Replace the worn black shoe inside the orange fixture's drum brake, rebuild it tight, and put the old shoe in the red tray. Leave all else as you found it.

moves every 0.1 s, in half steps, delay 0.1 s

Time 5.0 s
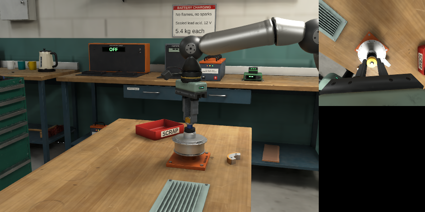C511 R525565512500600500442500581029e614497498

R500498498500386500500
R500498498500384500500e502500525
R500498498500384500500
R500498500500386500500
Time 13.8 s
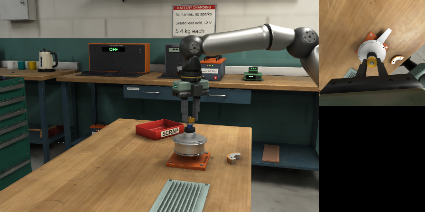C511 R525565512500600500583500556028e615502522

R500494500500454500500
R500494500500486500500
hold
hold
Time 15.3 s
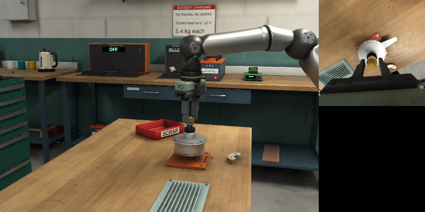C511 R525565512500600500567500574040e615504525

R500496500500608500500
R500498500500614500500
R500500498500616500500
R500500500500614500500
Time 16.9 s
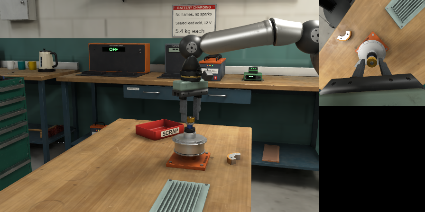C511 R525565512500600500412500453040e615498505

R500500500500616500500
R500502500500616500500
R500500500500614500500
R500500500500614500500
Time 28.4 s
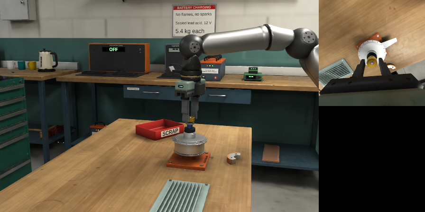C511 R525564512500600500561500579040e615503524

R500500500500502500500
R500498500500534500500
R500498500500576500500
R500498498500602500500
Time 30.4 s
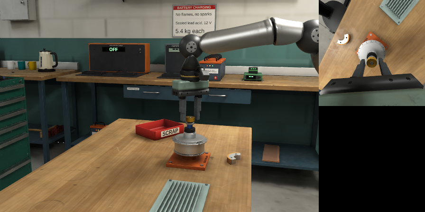C511 R525564512500600500406500465040e615498504

R500500500500614500500
R500502500500616500500
R500502500500616500500
R500500500500612500500
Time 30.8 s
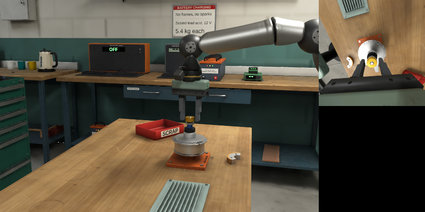C511 R525564512500600500414500551040e614497499

R500500500500606500500
R500500500500574500500
R500500500500530500460
hold
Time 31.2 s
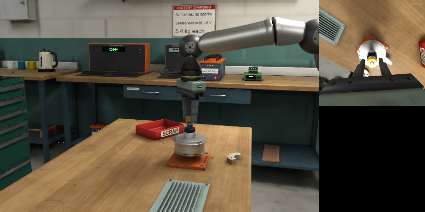C511 R525564512500600500462501593037e614498496

hold
hold
hold
R500500500500468500500
R500500500500424500500
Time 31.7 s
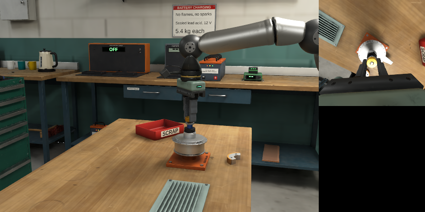C511 R525564512500600500460500591028e614498496

R500500500500396500500
R500500500500388500500e507498523
R500500500500386502500
R500498500500386502500
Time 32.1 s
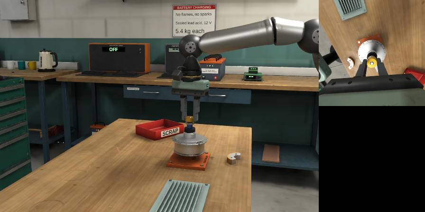C511 R525564512500600500407501536028e614497499

R500498500500384500500
R500498500500384500500
R500498500500386500500
R500498500500386500500
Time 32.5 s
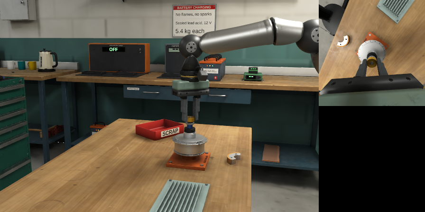C511 R525564512500600500413500450028e615497503

R500498500500384500500
R500498500500384500500
R500498500498384500500
R500498500500386500500
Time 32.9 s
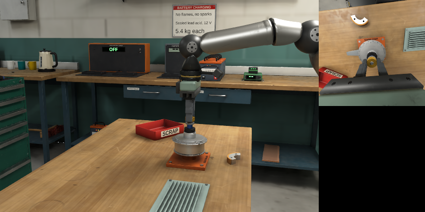C511 R525564512500600500483500401028e615498507

R500496500500386500500e502506527
R500496498498384500500
R500496498498384500500
R500496498500386500500
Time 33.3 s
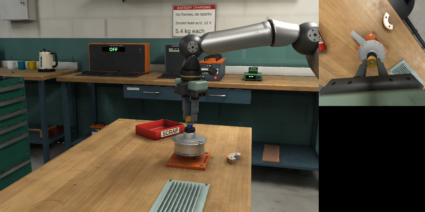C511 R525564512500600500566500425028e615499512

R500496498498386500500
R500496498498384500500
R500496498500384500500
R500496498500386500500
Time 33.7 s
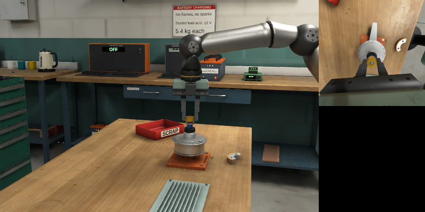C511 R525564512500600500600500503028e615500517

R500498500498388500500
R500500500498392500500
R500500500500426500500
R500502500500470500500e498506514
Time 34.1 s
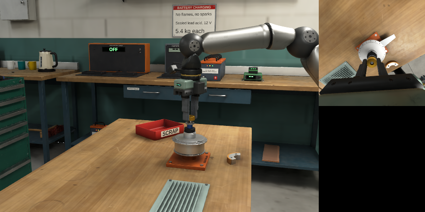C511 R525563512500600500566500575028e615502522

hold
hold
R500484498
R504468503
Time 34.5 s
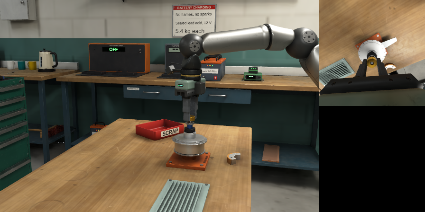C511 R525563512500600500561500579028e615503524

R514464512500504500500
R529474525500514500500
R550502542500534500500
R565532554500554500500
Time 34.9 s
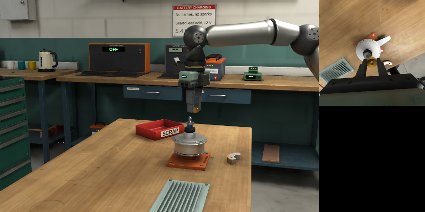C511 R530557515500600500568500574028e619500523

R568552559500572498500
R563562554500586498500
R556570547500590500500
R552576542500588500500
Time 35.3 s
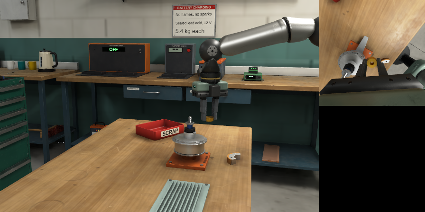C511 R544570528500600500597500524028e632493521

R545586539500582500500
R538590532500570500500
R525584520500546500500
R513570510500522500500
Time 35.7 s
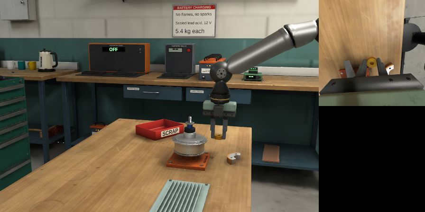C511 R553587535500600500596500471028e635492520

R506548503500508500500
R502530500
R500514500
hold
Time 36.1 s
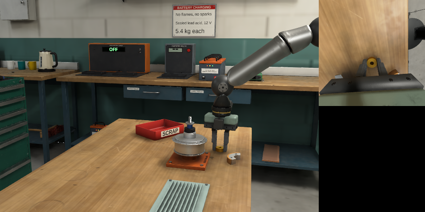C511 R555599536500600500592500461028e632494523

R500500500
hold
R500500500500500500513
hold
hold
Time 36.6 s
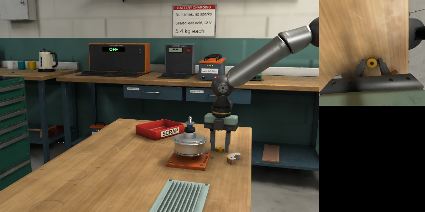C511 R555599536500600500592500461041e632494523

hold
R498498500
R498486500
R498472498
R491450491500502500500
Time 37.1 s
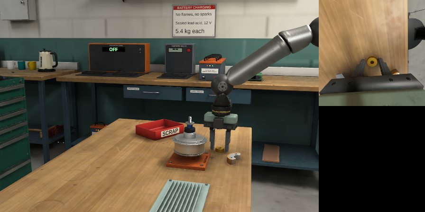C511 R555598536500600500592500461041e632494523

R478434483500504500509
R464426470500508500500
R455426463500510498500
R450432458500512498500
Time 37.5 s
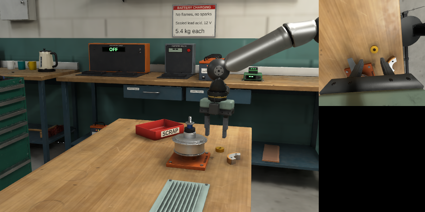C511 R549582531500600500590500457050e633492519

R446436453500514500500
R443440451500514500500
R441446450500514500500
R442456453500512500500
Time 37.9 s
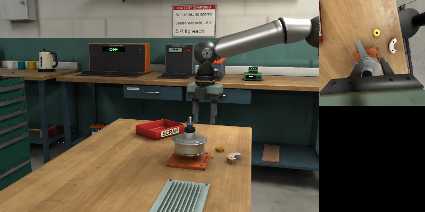C511 R536568521500600500585500448050e627494516

R448466456e456524497
R460488468500504500500e464522500
R475508478
R488526488
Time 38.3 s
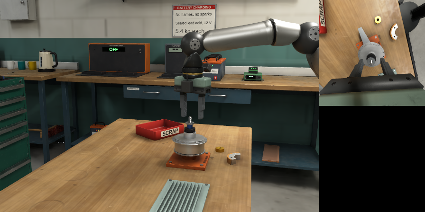C511 R526563513501600500582499443050e617499515

R496540497
R500540502
R500532500
R500522500
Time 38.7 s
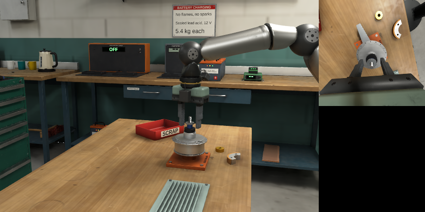C511 R525570512501600500582500443050e615500516

R500514502
R500506500
R500502500
hold
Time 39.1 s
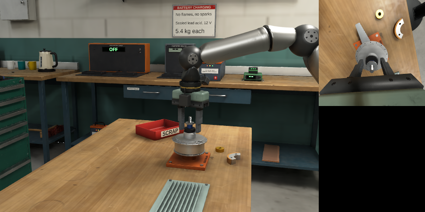C511 R525573512501600500582500443050e614501516

R500500500500500500460
R500500500500500500460
R500500500500500500460
R500500500500500500490
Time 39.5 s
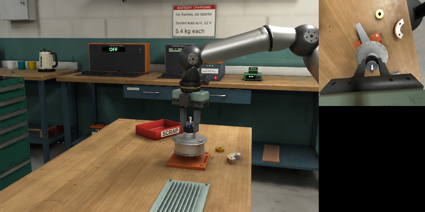C511 R525573512500600500582500443035e614501516

R500500500500500500490
R500500500500500500490
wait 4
R500484500
R500466500
R500448498
R500436498
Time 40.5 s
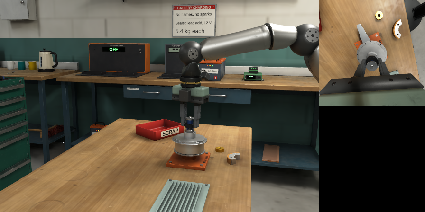C511 R525568512500600500582500443035e615500516

R500438488
R498454471
R496488449
R494524430
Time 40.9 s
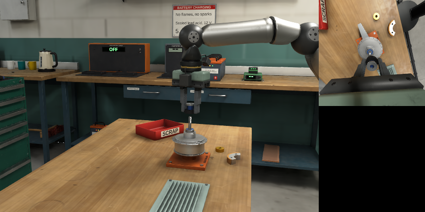C511 R525556507500600500582500443035e615499513

R494554422
R495570426
R496582433
R495588441
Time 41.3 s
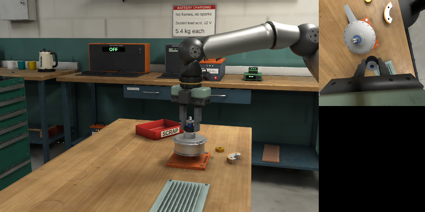C511 R523569491501600500582500443035e612500508

R495592451
R498592461
R500580476e475522502
R500564488e479520507
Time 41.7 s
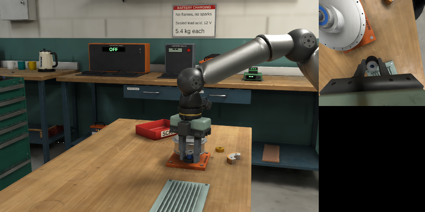C511 R523590481501600500583500443035e606504506

R501546496
R500530498
R500516502
hold
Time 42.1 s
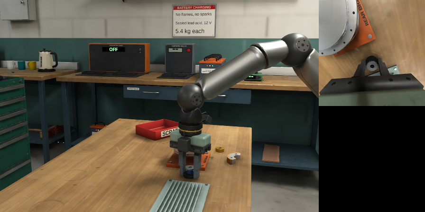C511 R523599480501600500582500443035e603507507

hold
R500500500500500500513
hold
R500498500
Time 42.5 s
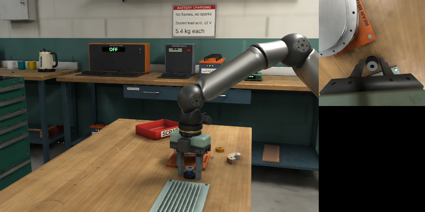C511 R523599480501600500582500443048e602508507

R500478500
R500450500
R500428502500506500500
R499416504500516500508
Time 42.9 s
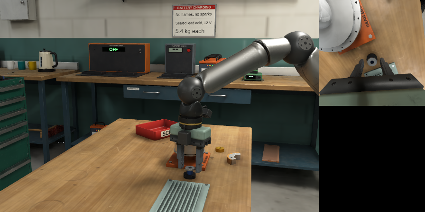C511 R523592480500600500582500443048e604506506

R500408512500532500500
R503408523500548500500
R503414533500562500500
R504420543500570500500
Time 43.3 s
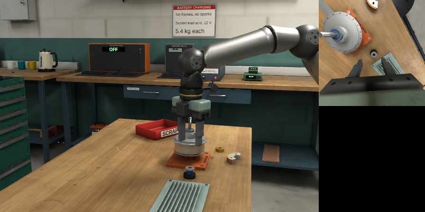C511 R523571484500600500562500421056e610501504

R503432559500572500500
R503444573500572500500
R504466582500564500500
R507490584500554500500
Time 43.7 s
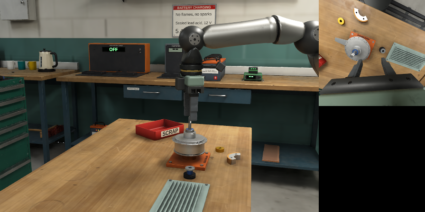C511 R524558495500600500518500402056e614498504

R505518572500538498500
R503542549500522500500
R500560526500510500500
R502570510
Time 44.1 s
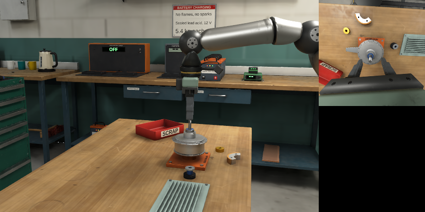C511 R525561510500600500487500401056e615498508

R500566502
R500550500
R500534498
R500522500
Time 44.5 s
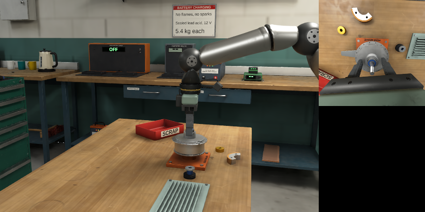C511 R525576512500600500486500401056e614499509

R500510500
R500502500500500500460
R500500500500500500460
R500500500500500500490
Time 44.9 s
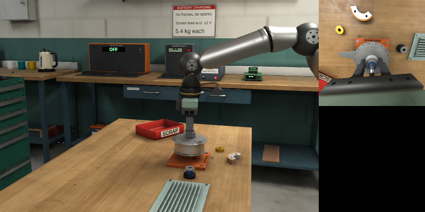C511 R525578512500600500486500401039e613500509

R500500500500500500490
R500500500500500500490
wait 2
R500486500
R500470500
R500452500
R500442500
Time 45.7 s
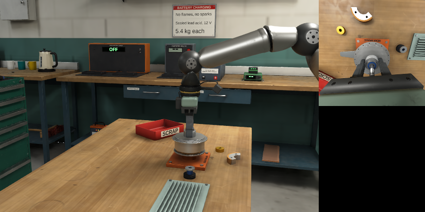C511 R525576512501600500486500401039e614500509

R500442498
R500432498
R500434500e506496503
R502442500
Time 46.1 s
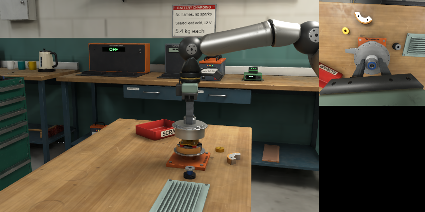C511 R525564512500600500486500401039e615498508

R500456500
R500470500
R500460510
R498444526
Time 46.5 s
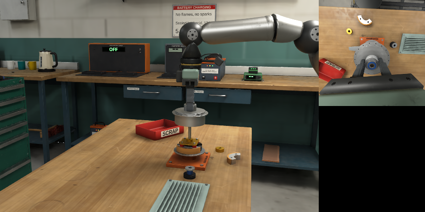C511 R525554512500600500486500401039e616498508

R498452554
R495476582
R493506598
R492530602
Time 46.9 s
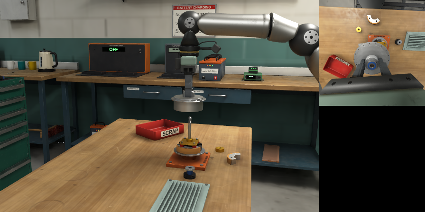C511 R525546526500600500486500401039e613500512

R493548596
R494560590
R496572580
R497580570
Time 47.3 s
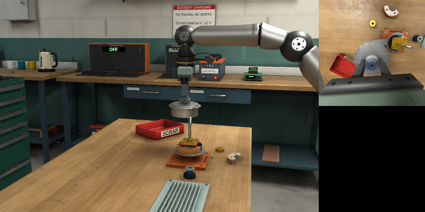C511 R523556545500600500486500401039e610505521

R497588556
R497592544
R498582526
R500566512
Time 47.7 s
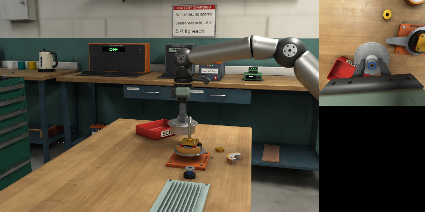C511 R523579559500600500486500401039e608510528

R501544504
R502528502e500506512
R500512500
hold
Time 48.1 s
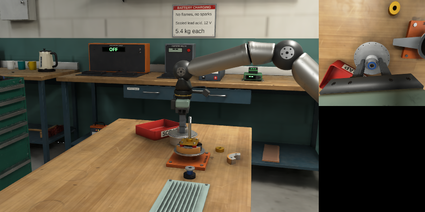C511 R523588560500600500486500401039e607513530

R500498498
hold
R500500500500500500513
R500500500
hold
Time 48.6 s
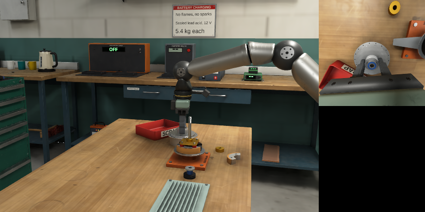C511 R523588560500600500486500401039e607513531

hold
R500498500
R500482500
R500462500
R500446500
